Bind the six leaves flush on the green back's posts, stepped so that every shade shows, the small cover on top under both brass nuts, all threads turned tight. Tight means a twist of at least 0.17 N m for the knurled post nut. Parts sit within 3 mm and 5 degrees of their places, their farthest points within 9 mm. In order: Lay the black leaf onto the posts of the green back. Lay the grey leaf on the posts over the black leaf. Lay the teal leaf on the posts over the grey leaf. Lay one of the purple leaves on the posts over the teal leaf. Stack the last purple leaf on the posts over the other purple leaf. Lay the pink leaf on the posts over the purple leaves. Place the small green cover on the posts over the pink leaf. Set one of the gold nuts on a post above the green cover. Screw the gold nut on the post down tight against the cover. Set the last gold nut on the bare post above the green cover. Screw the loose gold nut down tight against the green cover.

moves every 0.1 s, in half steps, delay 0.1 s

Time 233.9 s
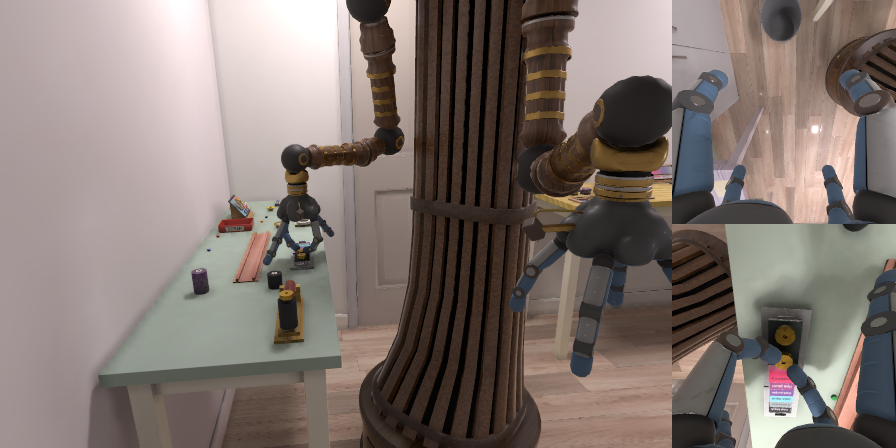C515 R475599541500600500422500562017t500482664i642500661m500519664r354500658e552524610 L591571372500600500427500568196t500610679i610500679m500390679r390500679e615532468

Ri500500499
Ri501500499r502500501
Rr503500502
hold
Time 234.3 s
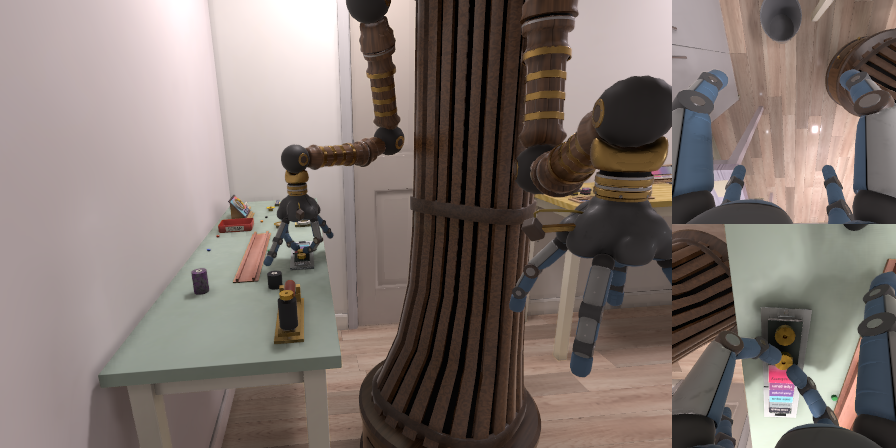C515 R475600541500600500422500562018t500482663i638500664m500519663r360500662e552524610 L591571372500600500427500568196t500610679i610500679m500390679r390500679e615532468

R501500501500502500500
R501500501500504500500
R501500501500504500500
R501500501500506500500
hold
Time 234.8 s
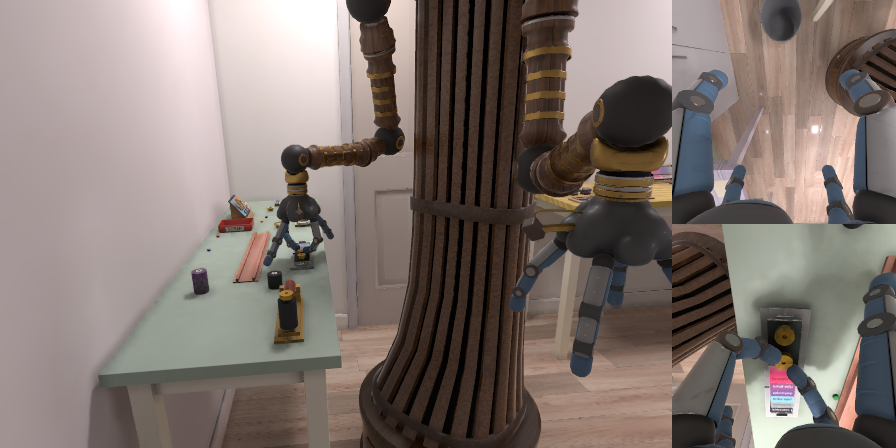C515 R475600541500600500424500565017t500482663i639500664m501519663r361500663e553524610 L591571372500600500427500568196t500610679i610500679m500390679r390500679e615532468

R501500501500504500500
R501500501500506500500
hold
R501500501499504501500
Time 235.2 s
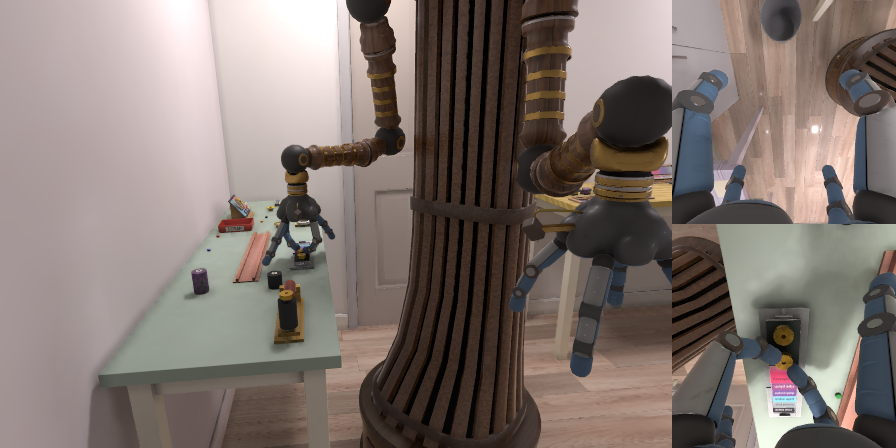C515 R475600541500600500426500568017t500482663i639500664m501519663r361500663e553524609 L591571372500600500427500568196t500610679i610500679m500390679r390500679e615532468

R501500501499506501500
R501500501500506500500m498495497r501500501
R501500501500504500500
R501500501500504500500
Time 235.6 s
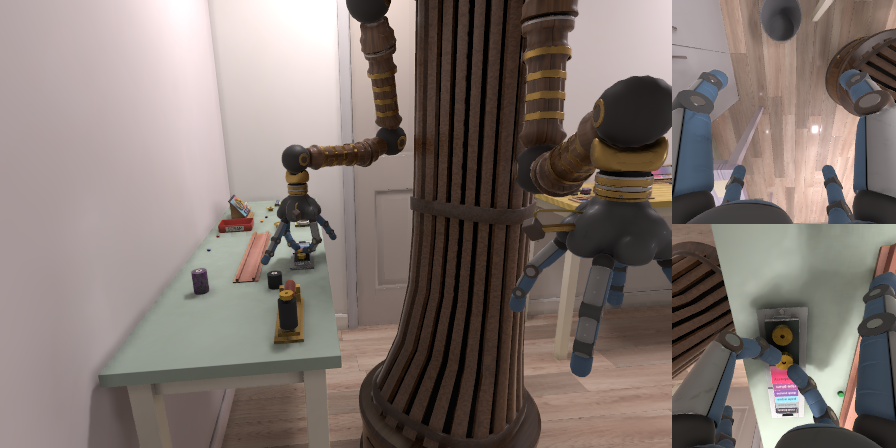C515 R475600541500600500429500570017t500482663i639500664m501518663r361500663e554524609 L591571372500600500427500568196t500610679i610500679m500390679r390500679e615532468

R500500503500504500500
R500500503500506500500
R503500503500506500500
R503500503500504500500
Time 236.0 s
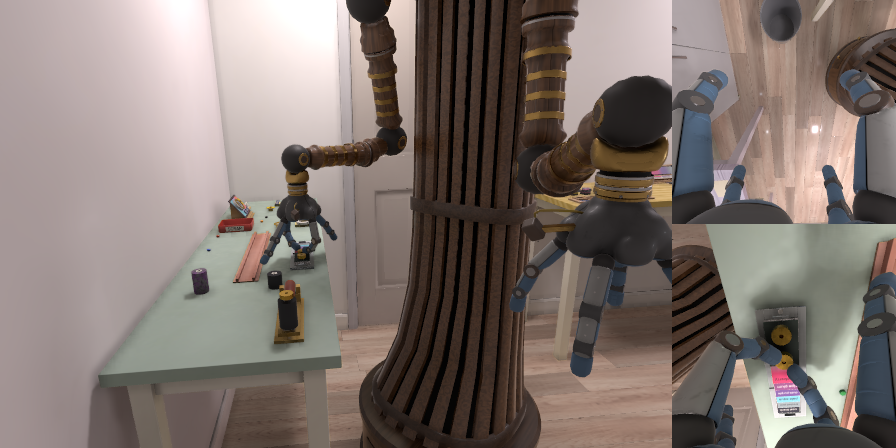C515 R475600541500600500432500573017t500482663i639500664m501518663r362500664e554524608 L591571372500600500427500568196t500610679i610500679m500390679r390500679e615532468

R501500501500504500500
R501500501500506500500t500504497i502500498m497494496r501500501
R501500501500506500500
R501500501500506500500t500505497i502500498m496492495r502500502
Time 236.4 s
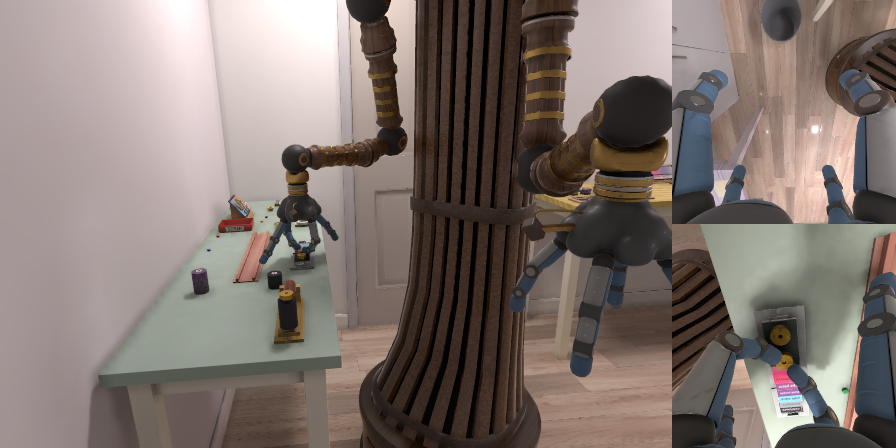C515 R475600541500600500434500575017t500482662i638500665m502518663r362500664e555524608 L591571372500600500427500568196t500610679i610500679m500390679r390500679e615532468

hold
R503500503500504500500t500506496i503500497m496490494r503500502
R503500503500506500500
R503500503500506500500t500507495i504500497m495489492r502500501
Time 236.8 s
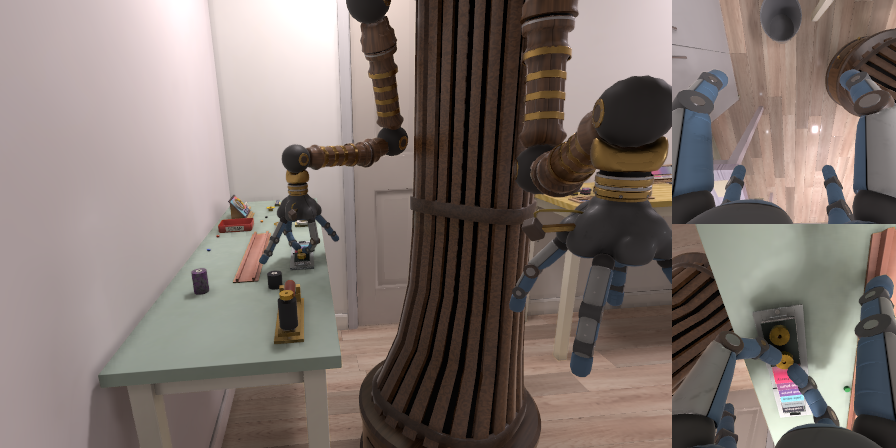C515 R475600541500600500437500577017t500482663i635500667m502519663r365500666e555524608 L591571372500600500427500568196t500610679i610500679m500390679r390500679e615532468

R501500501500506500500i504500497m495488492r502500501
Rt500508494m495487491
Rr502500502
Rt501509493i501500499m495486490r502500501
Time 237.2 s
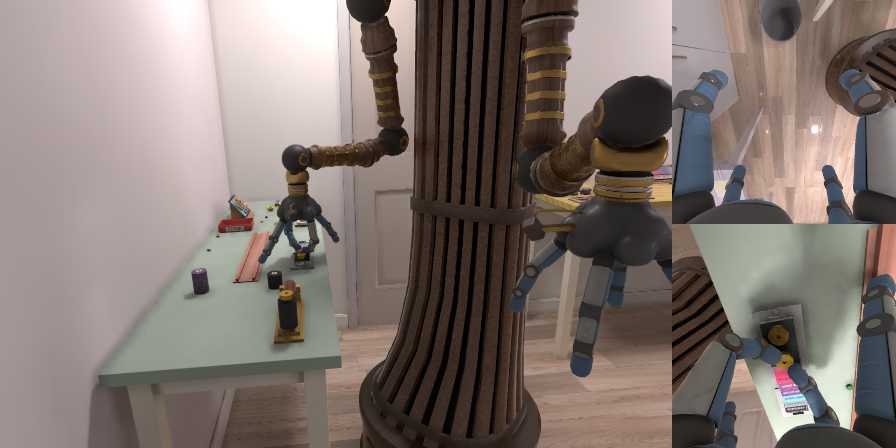C515 R475600541500600500439500579017t500482663i636500666m502519663r368500668e555524607 L591571372500600500427500568196t500610679i610500679m500390679r390500679e615532468

Rt500510493m494485489r503500502
R501500501500504500500
R503500503500514500500t500511492i502500499m494483488r502500501
R501500501500524500500
R501500501500520500500t501512491i501500499m493482486r502500501e501502496
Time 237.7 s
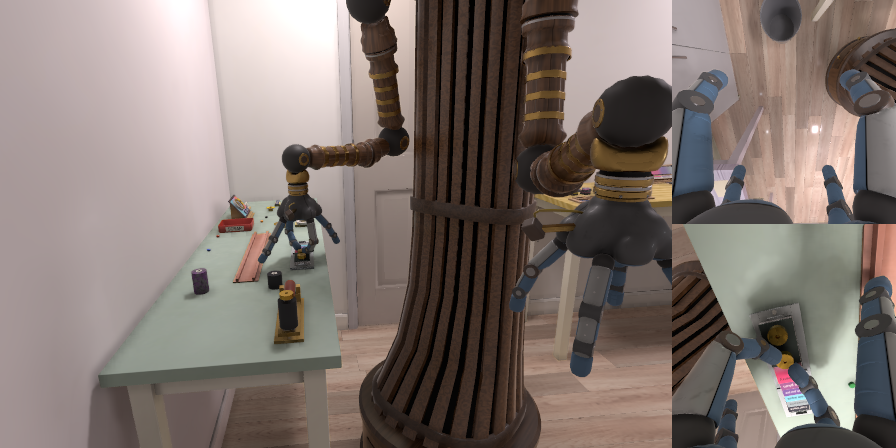C515 R475599541500600500446500584017t500482663i636500666m504519663r371500670e556524606 L591571372500600500427500568196t500610679i610500679m500390679r390500679e615532468

Rm492481485
Rt501513490i498500502m492480484r502500501
Rt501513490i496500502m491479484r502500502
R500502503500504500500t501514489i497500502m491478483r503500502
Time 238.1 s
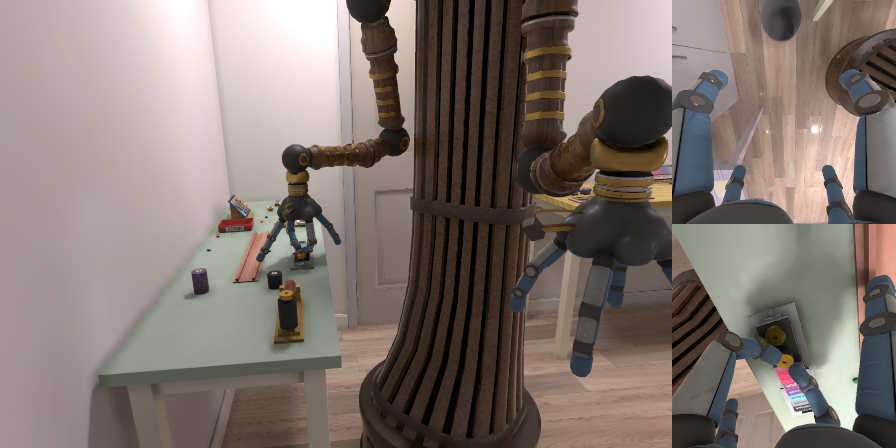C515 R475599541500600500449500586017t500482663i634500668m504519663r373500671e556524606 L591571372500600500427500568196t500610679i610500679m500390679r390500679e615532468

R501502501500516500500i500500499m491478482
R501500501500526500500t501515488i504500497m491477481r503500501
R501500501500518500500
Rt501515487m490476480r502500501
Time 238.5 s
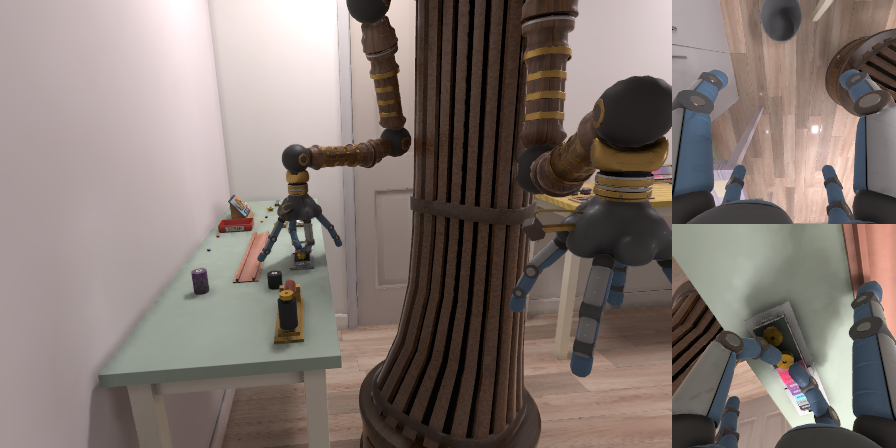C515 R475599541500600500459500591017t500482663i629500671m504519663r376500673e557525605 L591571372500600500427500568196t500610679i610500679m500390679r390500679e615532468

Rt501516487i504500497m490475479
hold
Rt501513490i503500498m497480485r501500501
Rt500504497i501500499m497493496r501500500
Rt500499500i501500499m500501500r499500500
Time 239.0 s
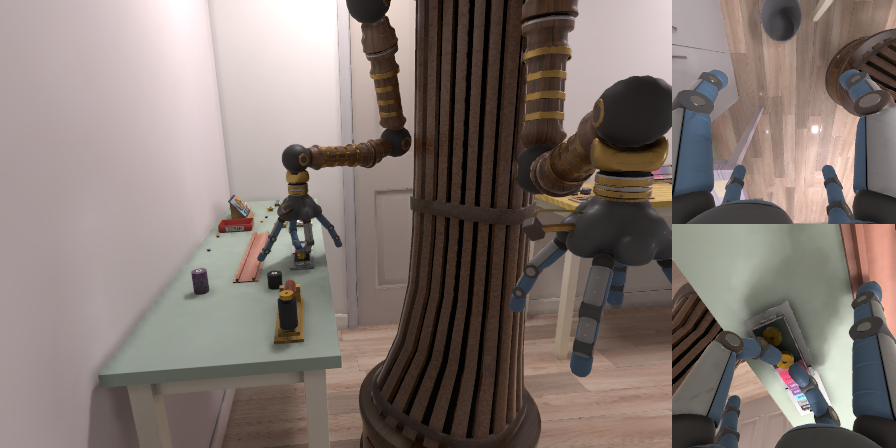C515 R475599541500600501459499591018t500482663i628500672m504519663r378500674e557525605 L591571372500600500427500568196t500610679i610500679m500390679r390500679e615532468

Rt500498500r499500499
Rt500497500i503500498m500503500
R500500503499502501500t500497500m500503500
Rt500497500m500504500
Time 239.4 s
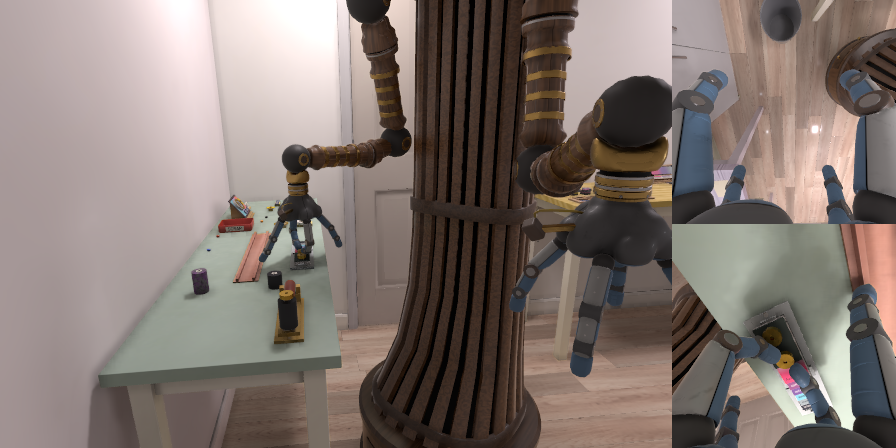C515 R475600541500600500460500592021t500480663i624500674m504521663r377500673e557525605 L591571372500600500427500568196t500610679i610500679m500390679r390500679e615532468

Rt500497500
hold
hold
Rt500498501
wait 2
R501490501t500499501
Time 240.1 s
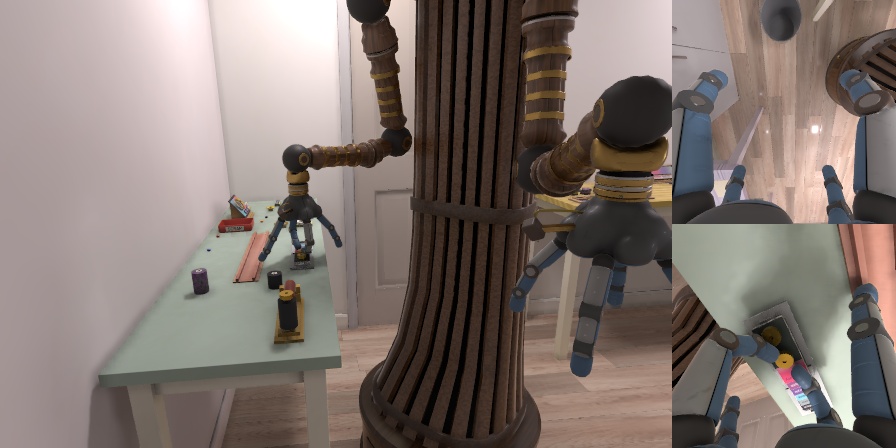C515 R475600541499600500460500592028t500477662i625500673m504524663r377500673e558524605 L591571372500600500427500568196t500610679i610500679m500390679r390500679e615532468

R501482501
R501478501t500501500i509500494m498499500r491500495
R501478501i515500489m497499500r487500492
R501486501i512500491m497499500r486500491
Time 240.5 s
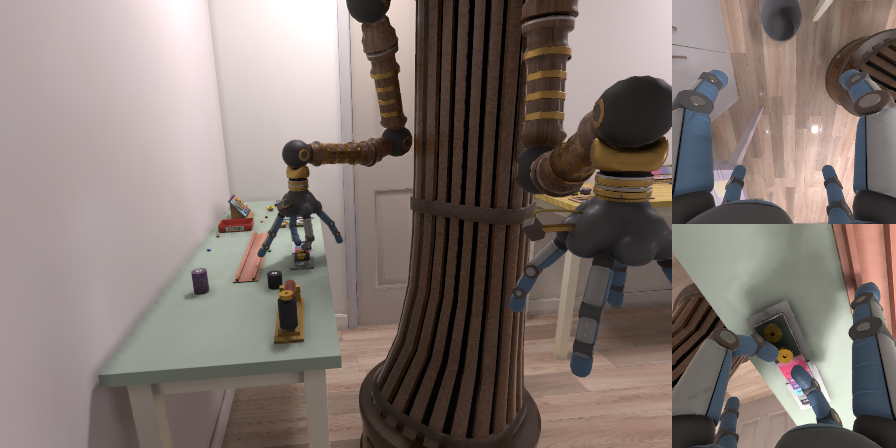C515 R475595541499600500460500592027t500477663i632500669m503523663r370500669e558524605 L591571372500600500427500568196t500610679i610500679m500390679r390500679e615532468

Ri506500495r488500492
Ri505500496m499500500r491500493
Ri511500490r493500495
R499498501t500498500i513500489m499503500
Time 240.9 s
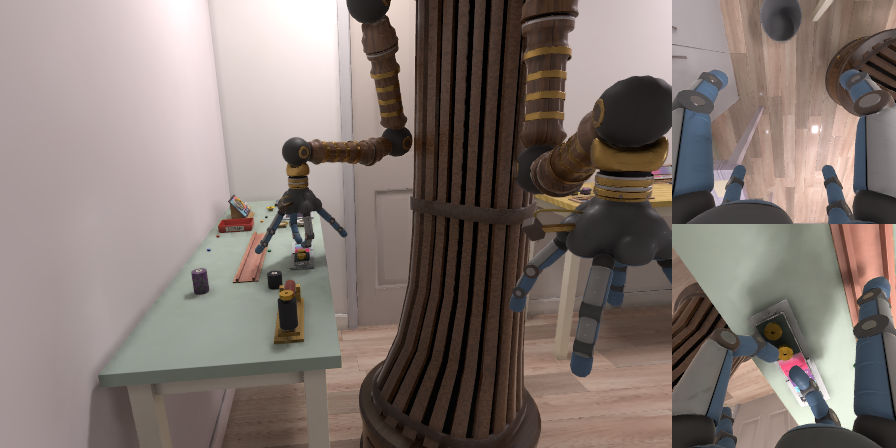C515 R475595541499600500460500592027t500477663i636500666m501523663r357500660e558524605 L591571372500600500427500568196t500610679i610500679m500390679r390500679e615532468

R500490500t500492500m499508500
R501478501t500490500i509500492m499510500
R501458501i505500496r499500499
R501440501m500504500
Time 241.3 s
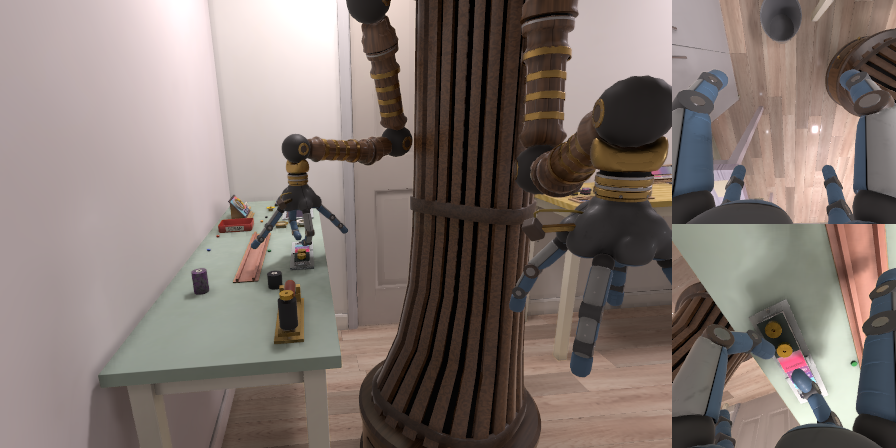C515 R475589541499600500460500592045t500468663i645500659m500532663r355500658e558525605 L591571372500600500427500568196t500610679i610500679m500390679r390500679e615532468

R501434501i501500499
R500436503e486506494
R500452503
R499472501
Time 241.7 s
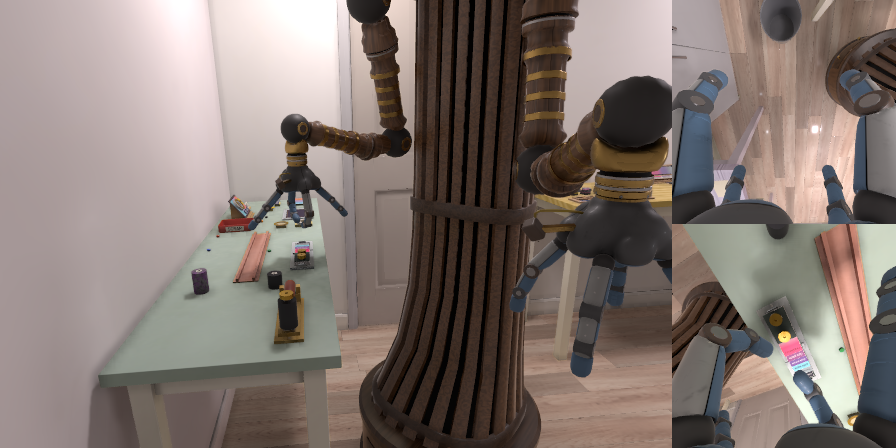C515 R475576541499600500460500592047t500467663i646500658m500533663r354500657e557525604 L591571372500600500427500568196t500610679i610500679m500390679r390500679e615533468

R500486500
hold
hold
hold
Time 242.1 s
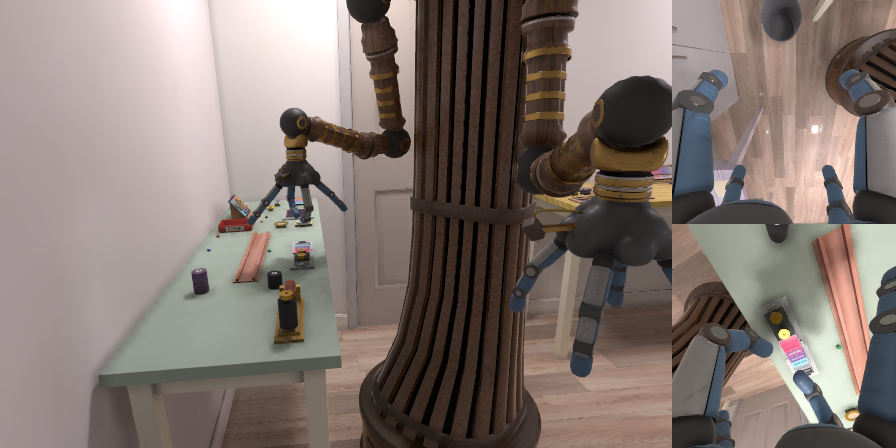C515 R475575541499600500460500592047t500467663i646500658m500533663r354500657e556526603 L591571372500600500427500568196t500610679i610500679m500390679r390500679e615533468

hold
hold
hold
hold
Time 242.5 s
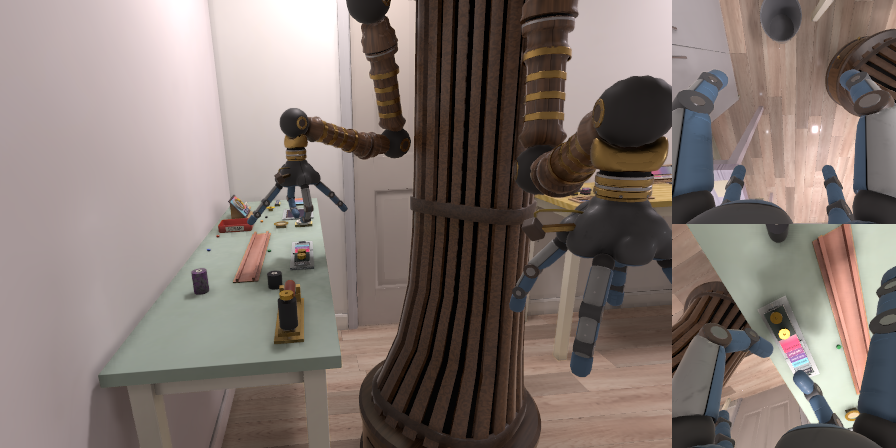C515 R475575541499600500460500592047t500467663i646500658m500533663r354500657e556526603 L591571372500600500427500568196t500610679i610500679m500390679r390500679e615533468

hold
hold
hold
hold
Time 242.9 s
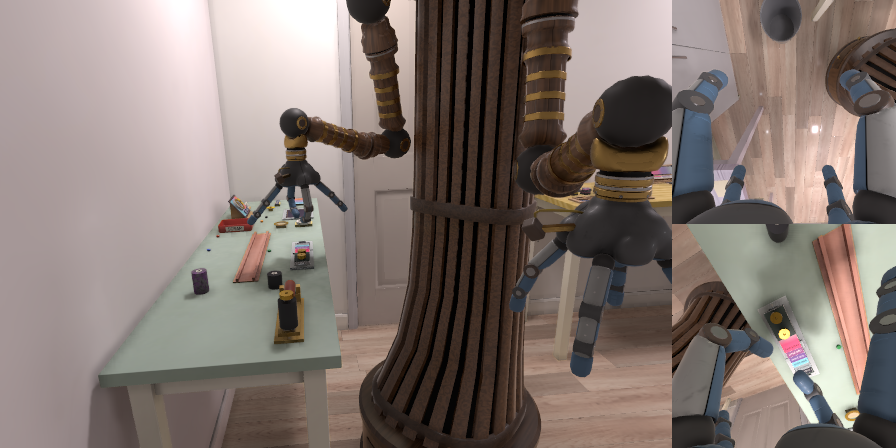C515 R475575541499600500460500592047t500467663i646500658m500533663r354500657e556526603 L591571372500600500427500568196t500610679i610500679m500390679r390500679e615533468

done
